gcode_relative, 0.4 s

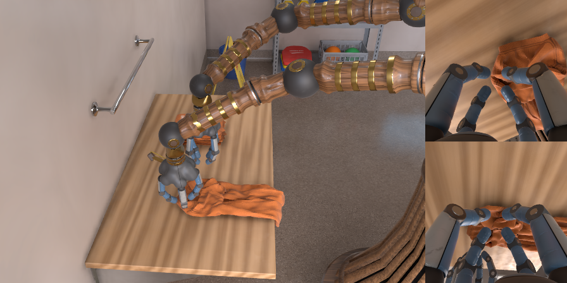R 782 -143 109, 1 12 -99, -74 66 7, 35, tips 0 -27 179, 28 0 179, 0 28 179, -28 0 179. L 841 35 71, -3 -12 -99, 26 -96 11, 36, tips 0 28 179, 27 0 179, 0 -28 179, -27 0 179. Base. Camera 642 1136 1080, 6 -82 -57, -100 -6 -3

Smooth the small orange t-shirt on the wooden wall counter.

T1 G91 G1 X29.0 Y15.7 Z-29.5 A-0.6 B-1.4 C11.6 S35.2
T2 G91 G1 X3.0 Y-3.0 Z-10.3 A0.3 B-0.7 C-4.5 S35.9
